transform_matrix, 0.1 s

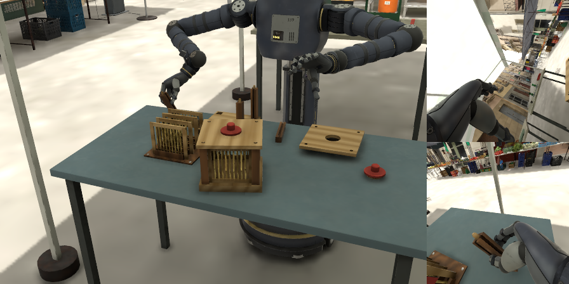R 509 -357 105, 66 22 -72, 15 -98 -15, 19, tips 15 28 125, 24 61 126, 6 63 125, -10 43 56, -22 42 51. L 712 300 333, 90 20 -40, -44 52 -73, 96, tips 15 12 123, 21 -106 124, 4 -106 125, -13 -107 122, -28 -104 102. Base. Camera 1951 721 783, -77 -46 -44, -50 87 -5
right matrix: 0.731 0.154 0.664 0.509 0.010 -0.977 0.215 -0.357 0.682 -0.150 -0.716 0.105; gripper: 0.019; thumb: 0.015 0.028 0.125; index: 0.024 0.061 0.126; middle: 0.006 0.063 0.125; ring: -0.010 0.043 0.056; little: -0.022 0.042 0.051
left matrix: -0.065 -0.439 0.896 0.712 -0.830 0.523 0.196 0.300 -0.555 -0.730 -0.399 0.333; gripper: 0.096; thumb: 0.015 0.012 0.123; index: 0.021 -0.106 0.124; middle: 0.004 -0.106 0.125; ring: -0.013 -0.107 0.122; little: -0.028 -0.104 0.102
base: 0.000 0.000 0.000

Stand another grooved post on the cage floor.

right matrix: 0.624 0.163 0.764 0.510 -0.018 -0.975 0.223 -0.338 0.781 -0.153 -0.605 0.110; gripper: 0.004; thumb: 0.018 0.039 0.122; index: 0.023 0.053 0.124; middle: 0.006 0.060 0.124; ring: -0.011 0.042 0.057; little: -0.021 0.041 0.052
left matrix: -0.066 -0.440 0.896 0.712 -0.829 0.523 0.196 0.299 -0.555 -0.730 -0.399 0.333
